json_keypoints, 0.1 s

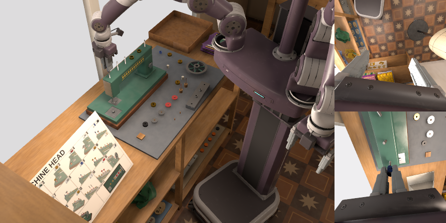R 459 -500 283, 0 -1 -100, -34 94 -1, 13. L 294 359 432, 0 0 -100, 0 100 0, 94. Base. Camera 946 574 1230, -41 -54 -73, -79 61 -1
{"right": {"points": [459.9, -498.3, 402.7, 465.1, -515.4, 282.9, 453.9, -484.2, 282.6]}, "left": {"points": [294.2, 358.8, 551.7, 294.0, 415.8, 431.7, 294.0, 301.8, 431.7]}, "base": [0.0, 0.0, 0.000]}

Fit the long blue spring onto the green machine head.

{"right": {"points": [460.2, -498.4, 397.6, 463.3, -509.5, 277.8, 456.5, -490.3, 277.5]}}
